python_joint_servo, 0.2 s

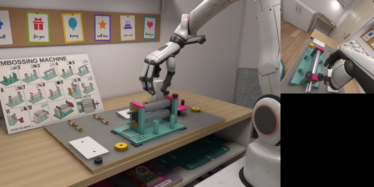R joints 22 14 99 13 90 -136, 559 -51 159, 1 3 -100, 28 96 3, 35, tips 12 43 174, 33 99 178, 9 99 178, -14 57 94, -30 55 85. Torso joints 476. Base. Camera -160 634 415, 75 -61 -27, -63 -78 2
arm.servo_j([0.382, 0.246, 1.725, 0.228, 1.579, -2.370])
arm.gripper.move(0.035)
arm.move_thumb(0.012, 0.043, 0.174)
arm.move_index(0.033, 0.099, 0.178)
arm.move_middle(0.009, 0.099, 0.178)
arm.move_ring(-0.014, 0.057, 0.094)
arm.move_little(-0.030, 0.055, 0.085)
torso.move(0.476)
base.move(0.000, 0.000, 0.000)

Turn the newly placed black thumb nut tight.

arm.servo_j([0.394, 0.214, 1.767, 0.226, 1.579, -2.383])
arm.gripper.move(0.048)
arm.move_thumb(0.017, 0.029, 0.177)
arm.move_index(0.033, 0.100, 0.178)
arm.move_middle(0.009, 0.100, 0.178)
